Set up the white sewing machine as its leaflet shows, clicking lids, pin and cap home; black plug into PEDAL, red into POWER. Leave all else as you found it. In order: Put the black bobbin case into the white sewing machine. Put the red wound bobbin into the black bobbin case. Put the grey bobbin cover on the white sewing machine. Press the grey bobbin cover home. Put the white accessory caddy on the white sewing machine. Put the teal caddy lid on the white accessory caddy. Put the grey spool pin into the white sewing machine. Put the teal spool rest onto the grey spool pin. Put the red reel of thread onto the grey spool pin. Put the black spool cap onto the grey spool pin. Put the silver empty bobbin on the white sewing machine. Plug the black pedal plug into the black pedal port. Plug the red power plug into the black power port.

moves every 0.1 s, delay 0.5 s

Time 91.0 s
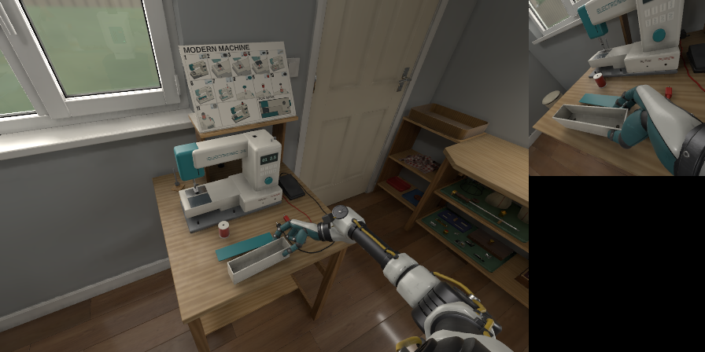C537 R520659370430559460451501587038t510518624i521571625m501571624r490543556l478542551e587607295 E467534

Rt504495500i502507500m504510500r500498507l501498506
Rt503502501i502499500m505499500r500499504
Rt501504501l500500503
Rt501503501r500500502l500500502
Rm501499500r500500502
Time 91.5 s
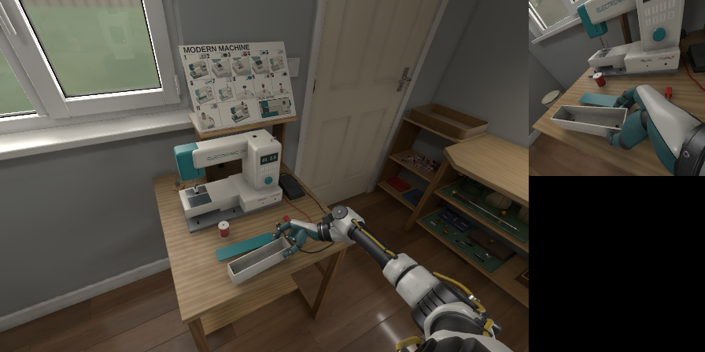C537 R520660370430559460451501587052t510511624i521578626m500578625r490542556l478541551e587607295 E467534

hold
Rr500500502l501500501
R501490499
R503478500l501500501
R502473499502500497500t500511500i500489500m500488500r500500501
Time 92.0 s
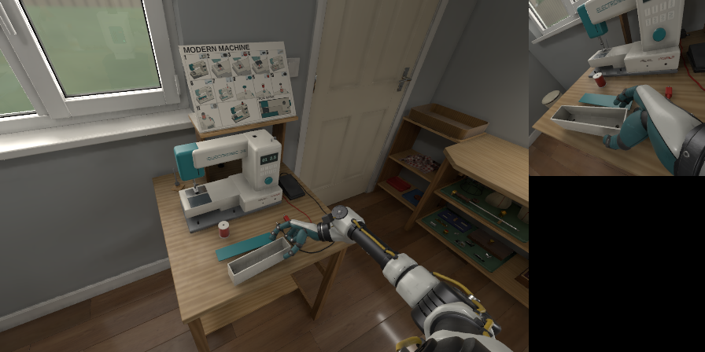C537 R520660370430559460451501587063t515507624i523585626m506585625r490540563l478540558e587607295 E467534

R497479495504500492500
R492487491506500488500t500511500i500489500m500488500
R489493489508500486500t500510500i500489500m500490500
R488496488509499484500t500509500i500494500m500495500
R487496487510499484500t500503500i500494500m500495500
R486497488510500484500t500501500i500498500m500499500
